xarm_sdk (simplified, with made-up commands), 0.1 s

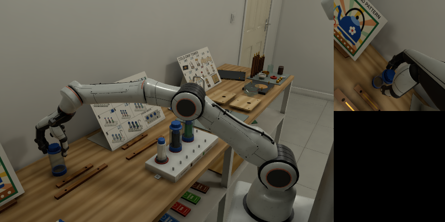R 895 119 892, 0 0 -100, 100 2 0, 66, tips 21 23 177, 34 109 178, 9 110 178, -14 58 94, -30 55 84. Base. Camera 121 780 1517, 35 -83 -44, -92 -39 0
arm.set_servo_cartesian([895.2, 118.7, 892.1, 179.9, 0.3, 91.0])
arm.set_gripper_position(409)
arm.move_thumb(21.0, 23.0, 176.9)
arm.move_index(34.0, 109.5, 178.1)
arm.move_middle(9.1, 110.2, 177.7)
arm.move_ring(-14.0, 57.6, 94.2)
arm.move_little(-30.1, 55.5, 84.3)
base.move(0.0, 0.0, 0.0)

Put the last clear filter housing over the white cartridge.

arm.set_servo_cartesian([895.2, 118.8, 892.4, 180.0, 0.2, 90.9])
arm.set_gripper_position(369)
arm.move_thumb(21.0, 29.0, 176.9)
arm.move_index(34.0, 104.5, 178.1)
arm.move_middle(9.1, 105.2, 177.7)
arm.move_little(-30.6, 56.2, 83.8)
base.move(0.0, 0.1, 0.0)
